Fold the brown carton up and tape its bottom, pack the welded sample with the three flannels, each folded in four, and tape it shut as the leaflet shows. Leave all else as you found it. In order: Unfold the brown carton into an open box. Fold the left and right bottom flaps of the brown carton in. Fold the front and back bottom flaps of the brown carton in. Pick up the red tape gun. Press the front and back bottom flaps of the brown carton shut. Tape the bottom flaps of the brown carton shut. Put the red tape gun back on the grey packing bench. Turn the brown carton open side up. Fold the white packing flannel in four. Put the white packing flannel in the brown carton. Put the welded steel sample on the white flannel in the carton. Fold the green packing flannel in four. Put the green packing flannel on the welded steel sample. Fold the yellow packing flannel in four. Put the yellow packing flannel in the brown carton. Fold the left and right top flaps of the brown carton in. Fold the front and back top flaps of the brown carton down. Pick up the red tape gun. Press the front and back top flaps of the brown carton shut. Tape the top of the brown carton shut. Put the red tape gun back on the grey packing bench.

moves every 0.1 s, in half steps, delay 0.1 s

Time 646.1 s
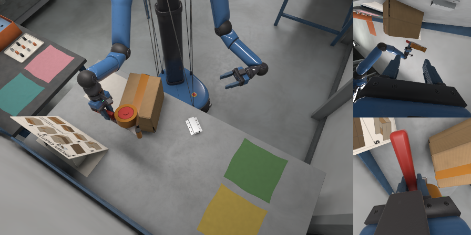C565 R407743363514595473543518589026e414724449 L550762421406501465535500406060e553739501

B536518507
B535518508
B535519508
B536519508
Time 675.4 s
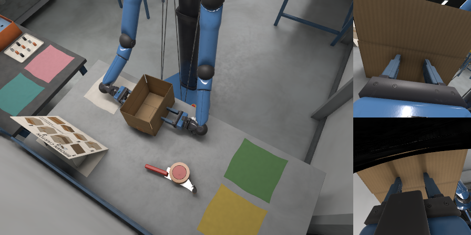C565 R424792413589500455545500589059e411753496 L465792392411500545545500589060e525751434

B500507496
B500506497
B499505497
B499503498
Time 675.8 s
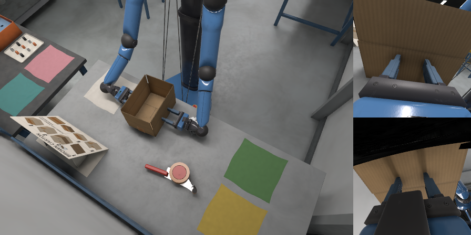C565 R425792413589500454546500589059e414753496 L466792391411500546546500589060e527751432

B500502499
hold
B500502499
B500504497
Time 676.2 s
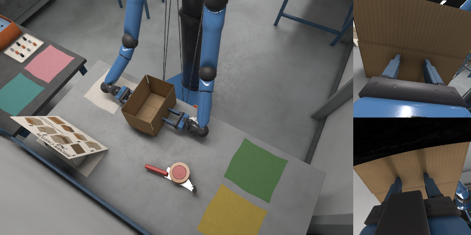C565 R426792412589500454546500589059e415753496 L467792391411500546546500589060e528751432

B500506496
B499508496
B499509495
B499509495
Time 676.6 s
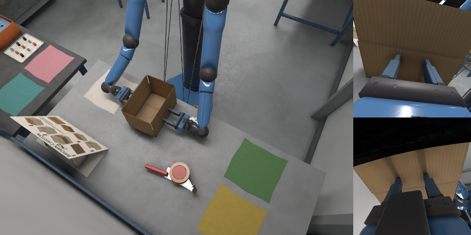C565 R426792412588500453547500588059e417753496 L468792390412500547547500588060e529751431

B499509495
B499508495
B500506496
B500505497
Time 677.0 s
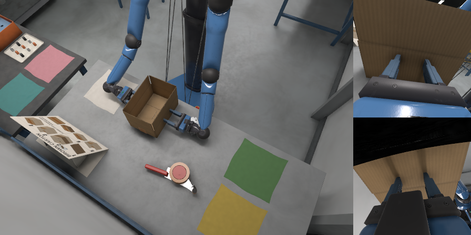C565 R429792412587500451549500587059e420753495 L469792389413500549549500587060e531751428

hold
hold
hold
hold
